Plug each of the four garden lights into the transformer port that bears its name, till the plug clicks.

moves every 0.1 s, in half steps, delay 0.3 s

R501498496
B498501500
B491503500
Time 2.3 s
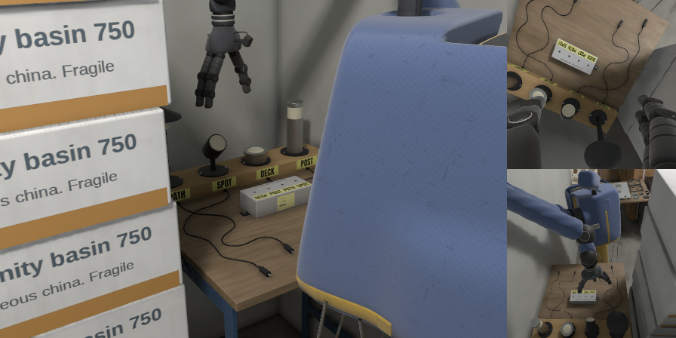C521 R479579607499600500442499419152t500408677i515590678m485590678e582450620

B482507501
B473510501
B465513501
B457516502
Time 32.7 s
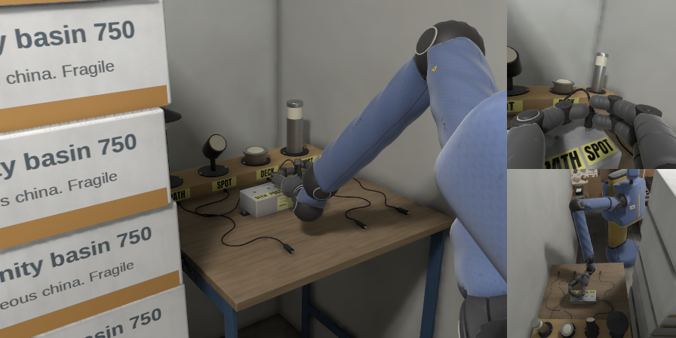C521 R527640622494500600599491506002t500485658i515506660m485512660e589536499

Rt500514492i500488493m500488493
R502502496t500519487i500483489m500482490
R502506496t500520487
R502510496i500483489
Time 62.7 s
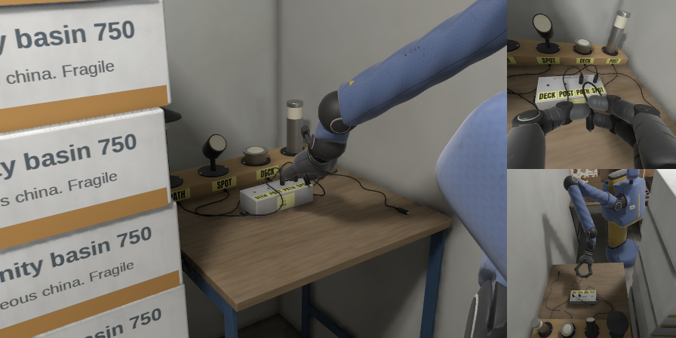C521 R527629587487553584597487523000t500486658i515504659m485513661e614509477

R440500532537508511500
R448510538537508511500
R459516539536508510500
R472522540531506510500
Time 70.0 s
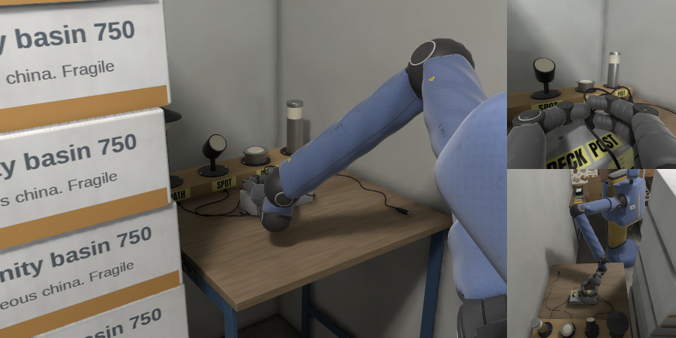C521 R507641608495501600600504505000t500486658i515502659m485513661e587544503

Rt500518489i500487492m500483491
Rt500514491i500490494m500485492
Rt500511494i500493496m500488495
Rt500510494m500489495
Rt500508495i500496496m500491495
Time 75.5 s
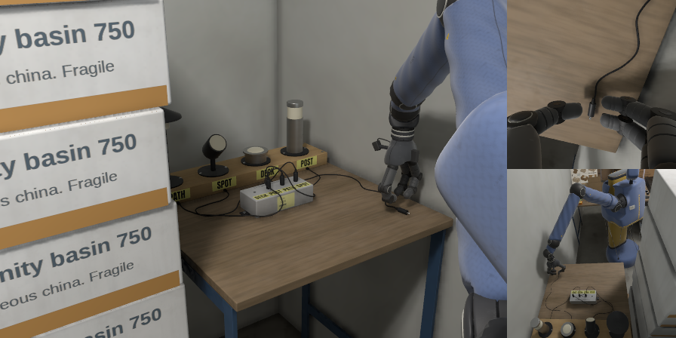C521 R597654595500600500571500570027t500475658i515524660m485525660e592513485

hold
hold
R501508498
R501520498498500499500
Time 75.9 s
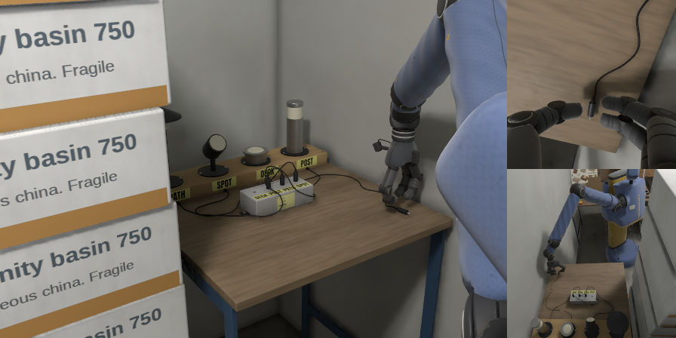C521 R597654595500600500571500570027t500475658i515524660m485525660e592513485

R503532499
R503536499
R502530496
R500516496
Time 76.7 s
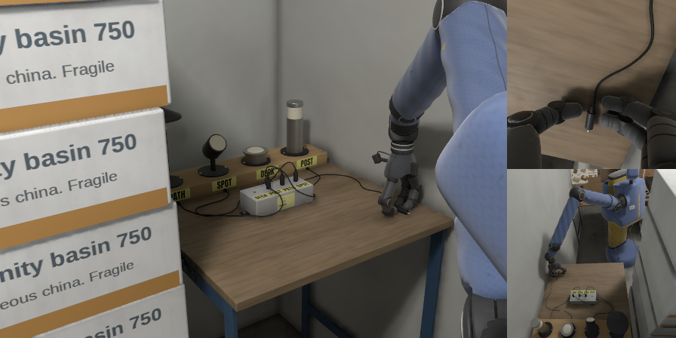C521 R597663595500600500571500570027t500475658i515524660m485525660e592518489

Rt500499501m500499501
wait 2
Rt500505500i500495500m500495500
hold
Rm500495500
Rt500503500i500496500m500495500
Ri500496501
Rt500503501i500496501m500496501
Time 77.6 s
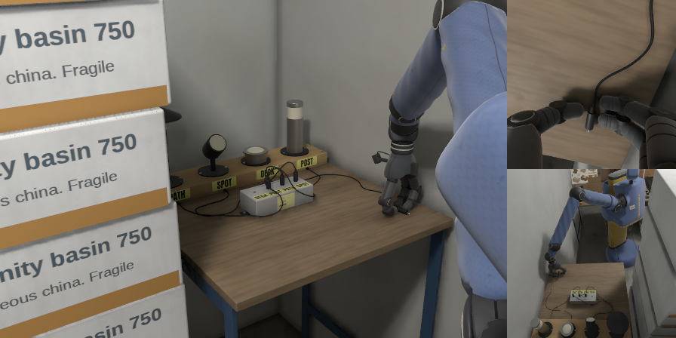C521 R597663595500600500571500570019t500478658i515520659m485520660e592518489

Rt500503501i500496501m500496501
Rt500504500i500496500m500495500
Rt500504500i500495500m500495500
Rt500499500i500495500m500501500
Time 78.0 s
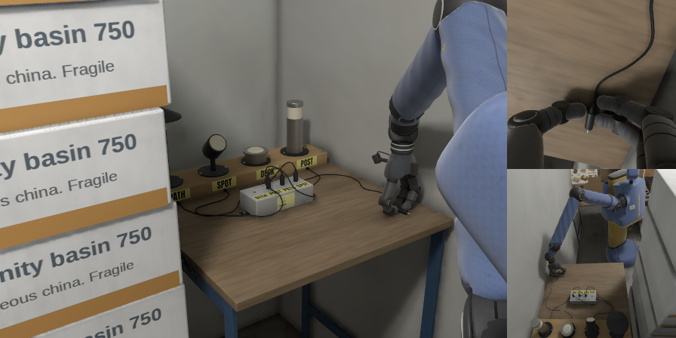C521 R597663595500600500571500570012t500481658i515516660m485515660e592518489

Ri500495500m500501500
Ri500495500
Ri500495500
Ri500495500
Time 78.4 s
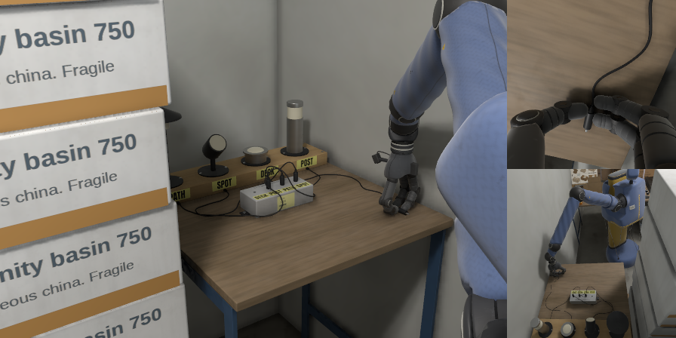C521 R597663595500600500571500570008t500482659i515512660m485513660e592518489

Ri500495500
Ri500495500
Rt500503499i500499499m500498499
Rt500508497i500497498m500494498
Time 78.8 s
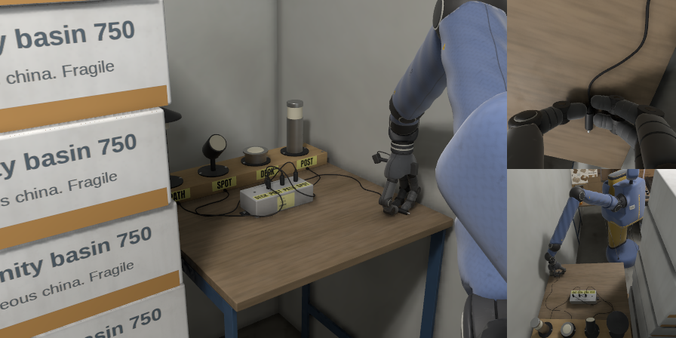C521 R597663595500600500571500570006t500482658i515507660m485514660e592518489

Rt500512495i500494496m500491496
Rt500512494i500492495m500490495
Rm500490496
hold
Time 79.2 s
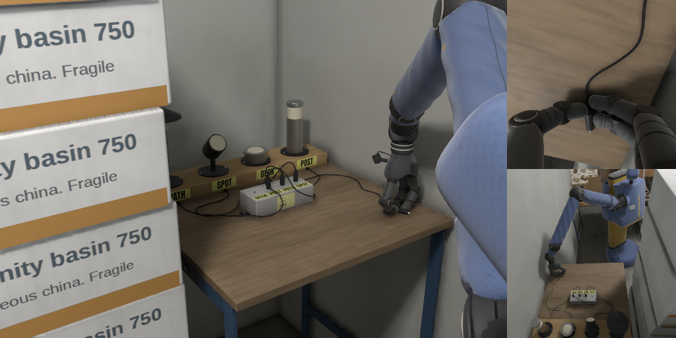C521 R597663595500600500571500570004t500483658i515505659m485513660e592518489

hold
hold
R502494496
R502484496
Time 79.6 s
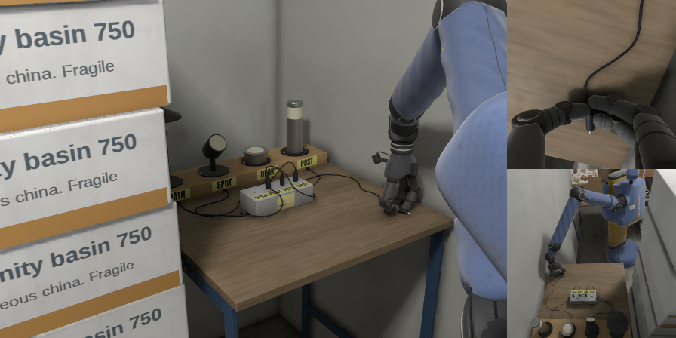C521 R597663595501600500571500570001t500485657i515504659m485513659e592518489

R500464496504502502500t500509496i500493497
R500444496509504505500t500506497i500496498m500493497
R497426494517506507500t500504499i500497499m500494498
R489418492524508510500t500505498
R471418491527510512500i500496498
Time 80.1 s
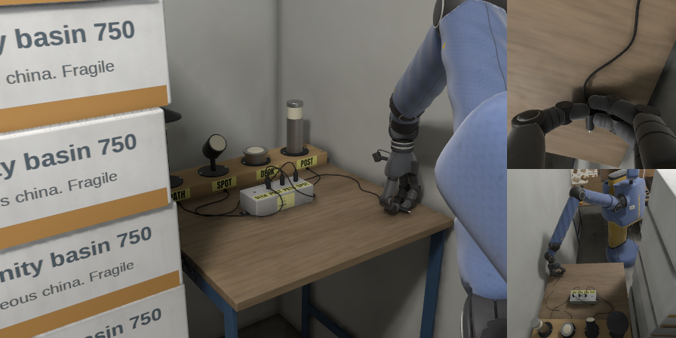C521 R597661595500600500572500570001t500485658i515504659m485513660e592516487

R453426491531512514500e549452446
R433444490534512513500e543460453
R421460488534512513500
R414474487532512512500
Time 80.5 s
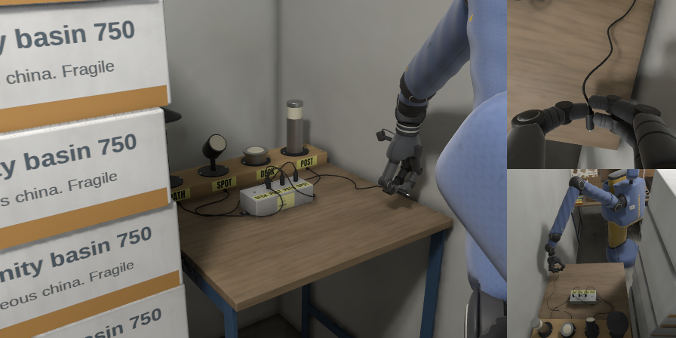C521 R592643594493598519576493564002t500485658i515505660m485513661e602500472

R410482486533512515500t500506497m500493497e540500485
R410486486533510515500e564516495
R410486487533510515500e578536507
R410486487533512515500e574548518
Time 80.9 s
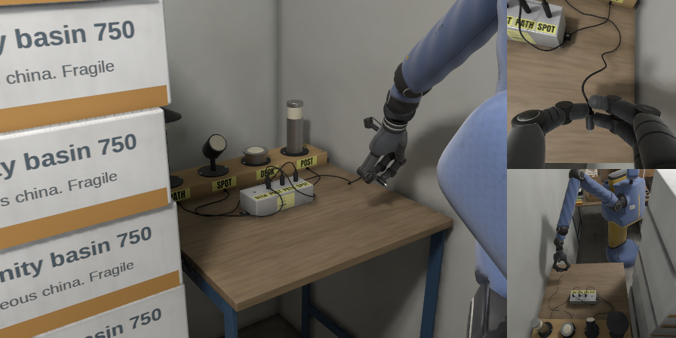C521 R575635593487590543583486554002t500485658i515505660m485513661e608494464

R408486486534512513500e557554530
R407484487534512513500t500507496i500495497m500492496
R406486489534512513500t500506497m500493496
R406486489535512514500t500507496m500492496
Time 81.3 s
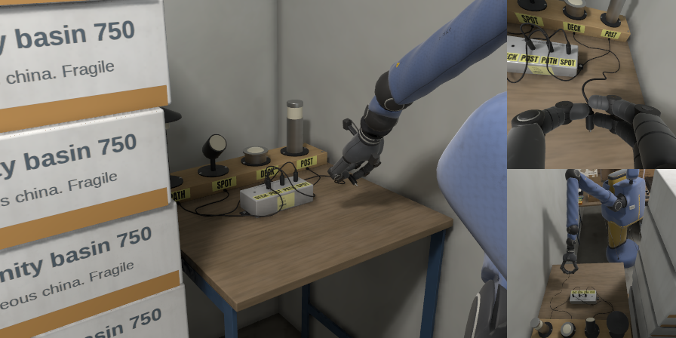C521 R558633592483577561588484545001t500485658i515505660m485513661e620499464

R407488487535510514500t500508496i500494497
R409488488535510514500t500510495i500493496m500490495
R409486488535512514500t500511494i500492495m500489494
R408488490534512513500t500512494i500491495m500488494
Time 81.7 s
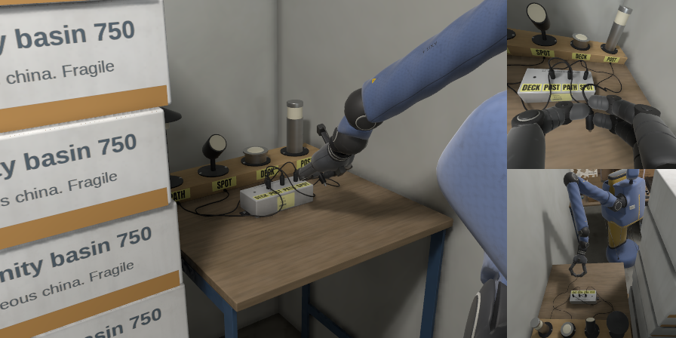C521 R538630590483559579593484532001t500485658i515504660m485513661e619504470

R412490492532510512500
R418494497529510513500
R430500504527510512500
R440506511524508510500t500512493e457608570
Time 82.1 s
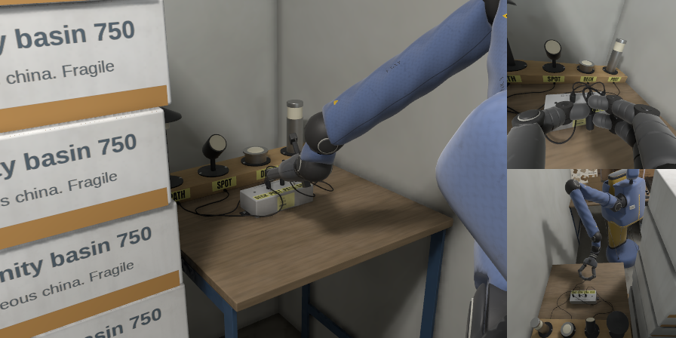C521 R516627588486534593597487520000t500486658i515504660m485513661e603516485

R449514520525508509500e486630569
R458524532525508509500e500642564
R474532541520508508500e489612546
R488534541517506507500e462546521
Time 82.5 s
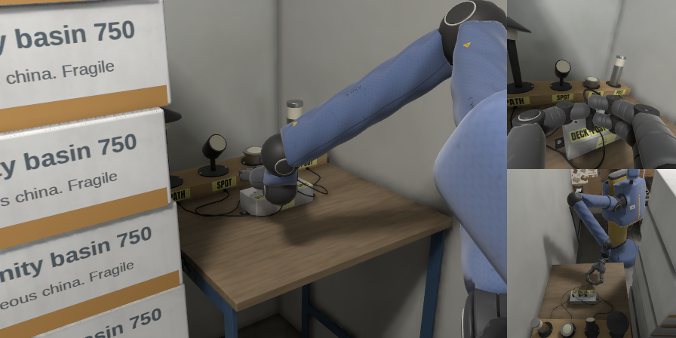C521 R502627590490516598599492511000t500486659i515504660m485513661e596538499

R492526532512502504500e443494506
R495518522506500501500e444478500
R500510513e458480498
R501506507t500509495i500493496m500490495e472484497
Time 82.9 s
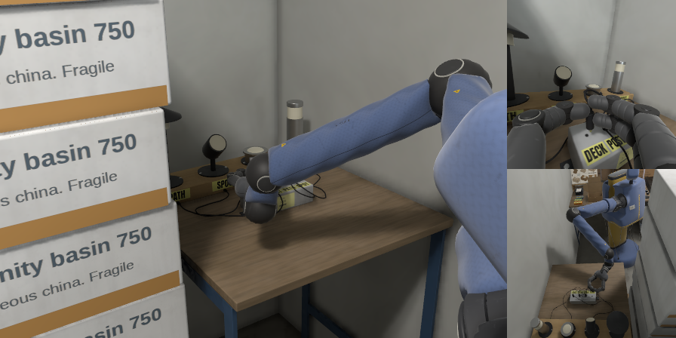C521 R497633599495502600600496505000t500486659i515504660m485513661e594555506

Rt500506497i500495498m500493497e483490498
Ri500496498
Rt500506497
hold
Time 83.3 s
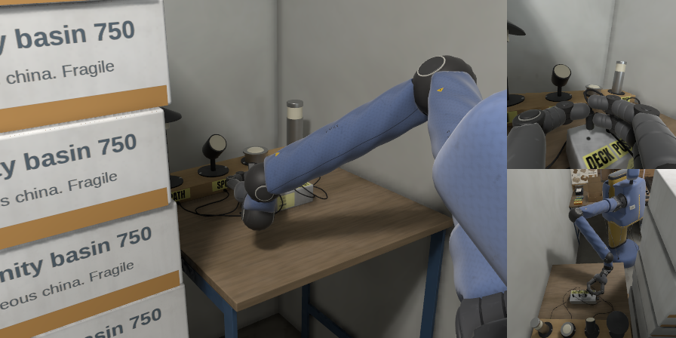C521 R497635602495500600600496505000t500486659i515504660m485513661e590552506

R501496498502500501500
hold
hold
R502496496
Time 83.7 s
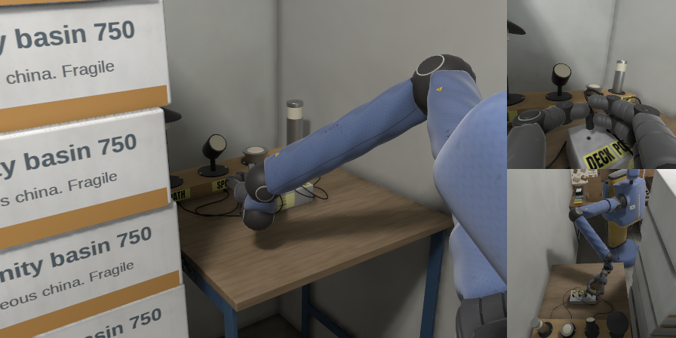C521 R496636602495500600600496505001t500485659i515504661m485513662e590552506

hold
R503498495498500504500
R505508491496500512500
R506514489496500516500
R505512496
R501506503
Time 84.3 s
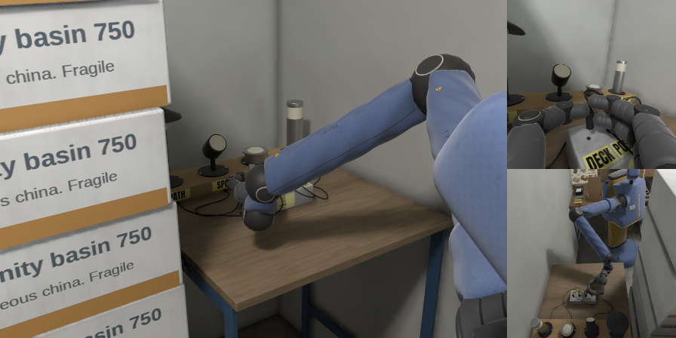C521 R497636602495501600600498505001t500485659i515504661m485513662e591553506

R501502503
R502504501
R503506499i500495497
R501506498t500508496i500494496m500491496
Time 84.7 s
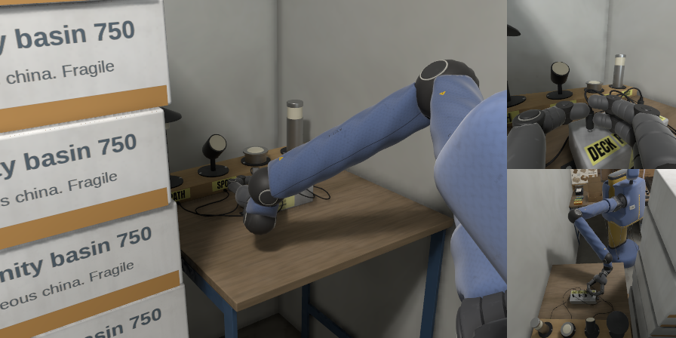C521 R497639602495502600600504505001t500485659i515504661m485513662e591554506

Rt500509495i500493495m500491495
Rt500510494i500492495m500490495
Rt500511493i500491494m500489494
Rt500512493m500488494
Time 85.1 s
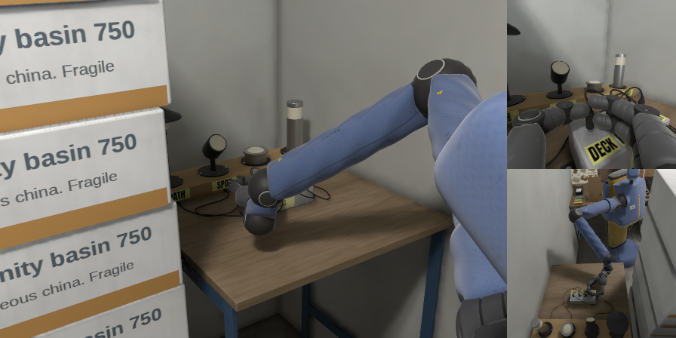C521 R497640602495502600600505505001t500485659i515504661m485513661e590555506

R504504497t500516490i500488492m500485492
R502506496t500521486i500484489m500481489
R502508496i500484489
R504512497i500484489m500480489
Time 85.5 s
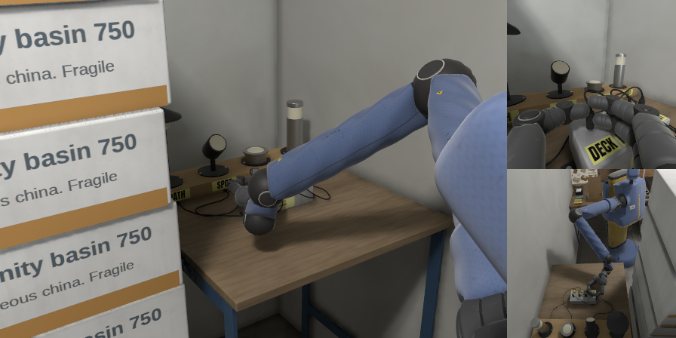C521 R497640602495502600600504505000t500486659i515504660m485513661e590555506

R504516497
R504520497
R503524499
R503522499
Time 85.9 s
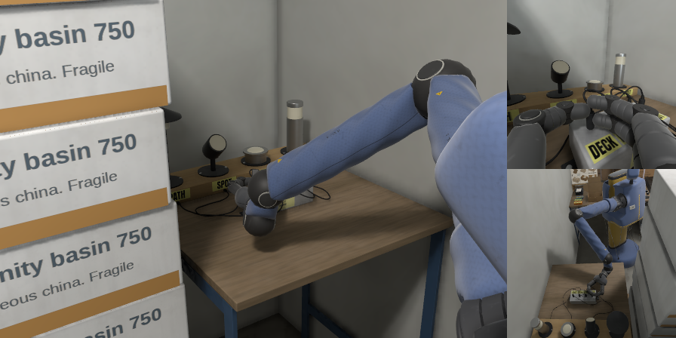C521 R497640602495502600600505505000t500486659i515502660m485512661e590555507

R504526497
R504528497
R504530497
hold
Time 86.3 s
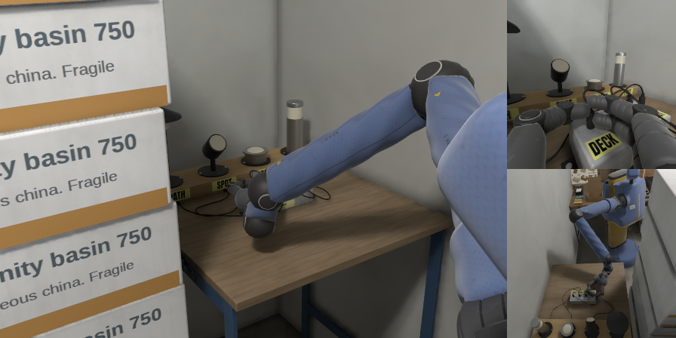C521 R497641602495501600600505505000t500486659i515502660m485513661e589556507

hold
hold
R504514497
R504502497
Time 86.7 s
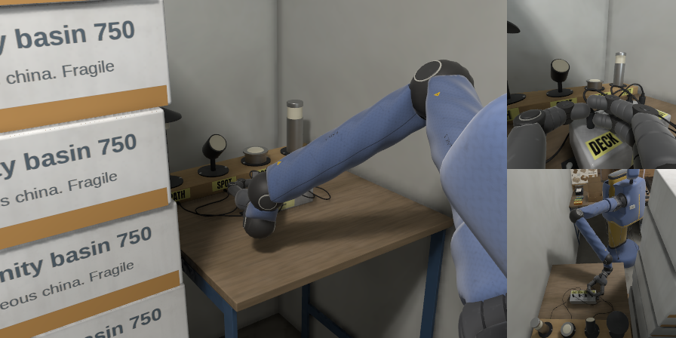C521 R497641602495502600600505505000t500486659i515502660m485513661e589556507

R504498497
R503496495
R503494495
hold
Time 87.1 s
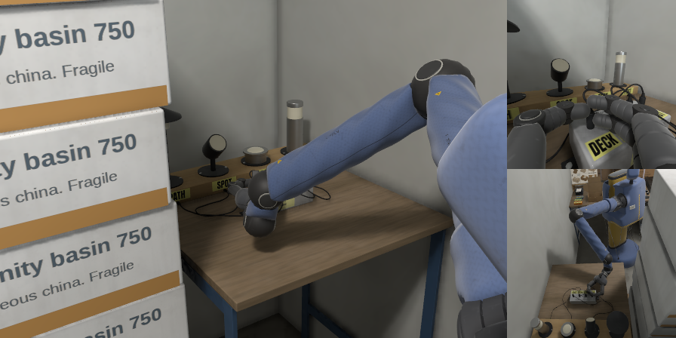C521 R497641602495503600600505505000t500486659i515502660m485513661e590555506

hold
hold
Rt500517489i500488492m500484491
Rt500514492i500490494m500487493
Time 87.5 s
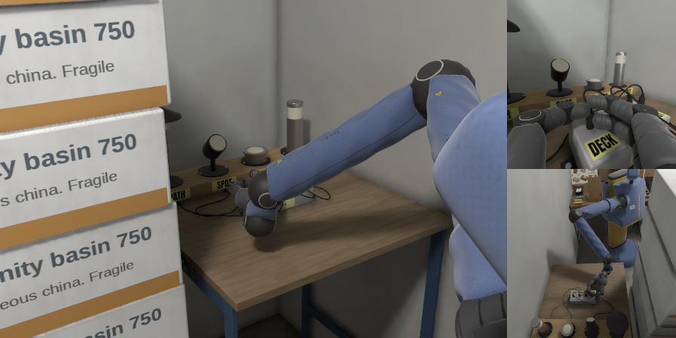C521 R497641602495502600600504505000t500486659i515502660m485512661e590555506

R502492496t500511494i500493496m500489495
hold
Rt500512492i500491494m500488494
R500494496t500514491i500489493m500487493
Rt500516490i500488492m500485492
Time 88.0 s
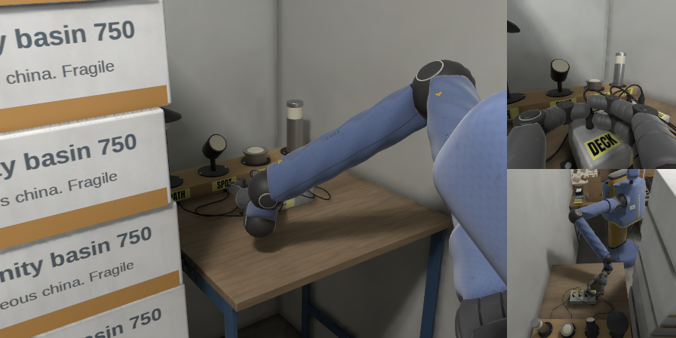C521 R497641602495502600600504505000t500486660i515503661m485512661e591555506

Rt500514491i500491493m500487493
Rt500504496i500503497m500497496
Rt500493498i500516499m500508498
Rt500489500i500520500m500512499
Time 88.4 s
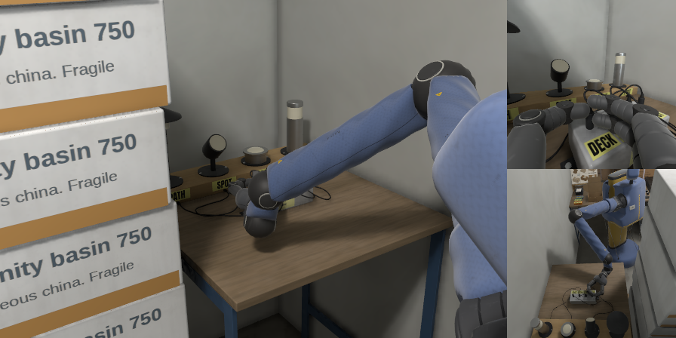C521 R497641602495502600600504505000t500486659i515503660m485512661e591555507

Rt500487501i500518501m500512500
Rt500493501i500509501m500507501
Rt500498500m500502500
hold
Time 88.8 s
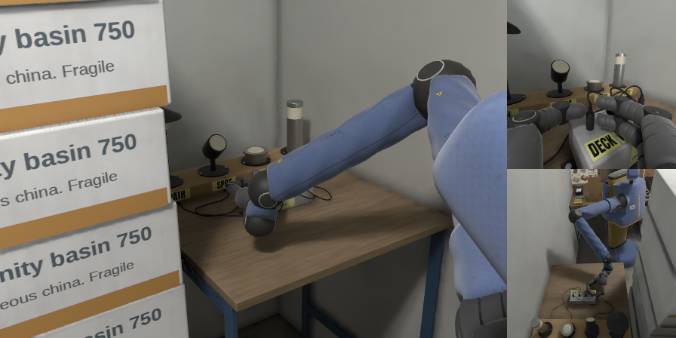C521 R497640601495502600600504505023t500476659i515521660m485522660e591555506

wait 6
R502494492
R501490480
R503484463
R505478448500500500500
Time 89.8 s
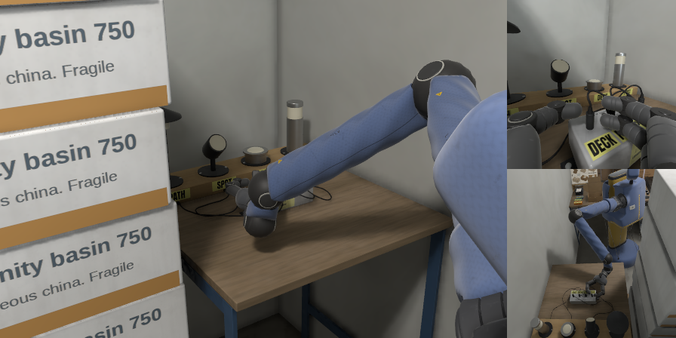C521 R497641602495502600600504505028t500474659i515524660m485525660e591555506

R507472445494496499500
R506468449486492497500e525466486
R505464455480490494500e500416475
R507462461479490493500e495398466
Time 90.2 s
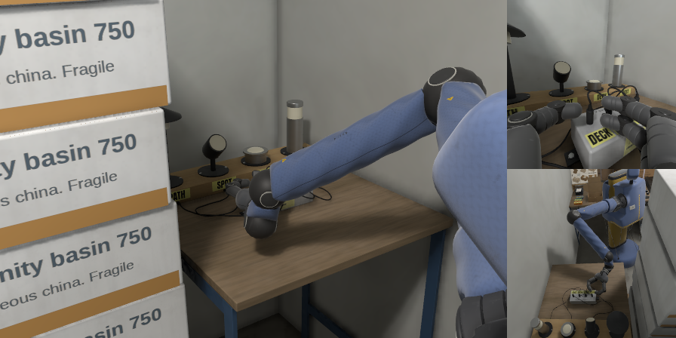C521 R498639595495502600600504505028t500474659i515524660m485525660e598560507

R509460466477490492500e508398459
R511458470476490494500e525414457
R513452471474490493500
R512450473472488492500
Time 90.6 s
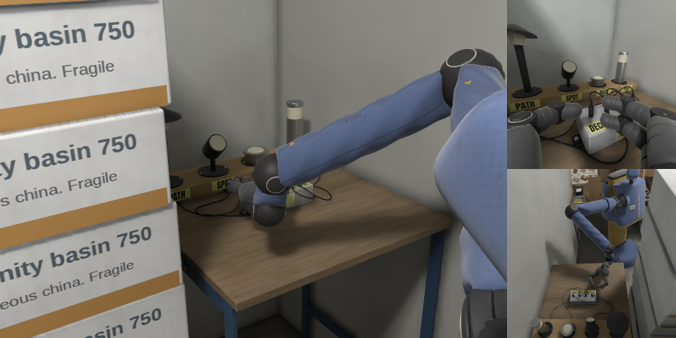C521 R498632585487517598599502513028t500474659i515524660m485525660e603541500

R511446474472488492500
R509448478474488493500
R508452481476490494500
R508460484480492496500
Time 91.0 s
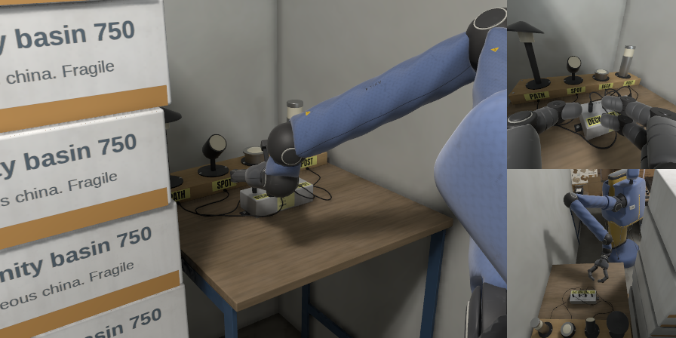C521 R500623579480535592598500521028t500474659i515524660m485524660e612526489

R505468487484494496500
R504474488488494496500
R504482493
hold
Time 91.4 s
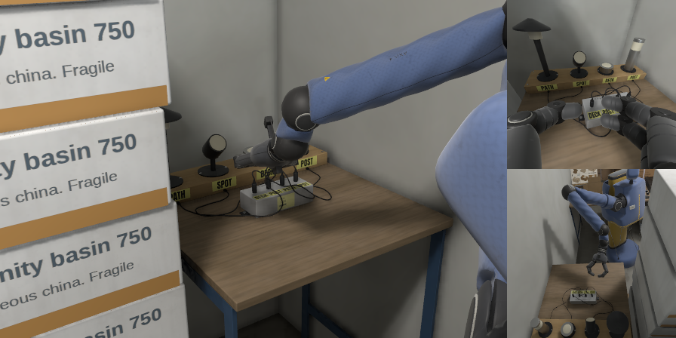C521 R502615576475549584596500528028t500474659i515524660m485525660e620519482

hold
hold
R500494496500500500500
R500494496
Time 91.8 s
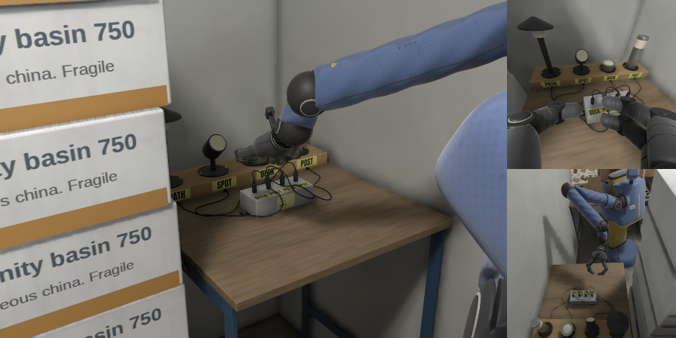C521 R502613575474553581595500530028t500474659i515524660m485525660e621518481

hold
hold
hold
hold
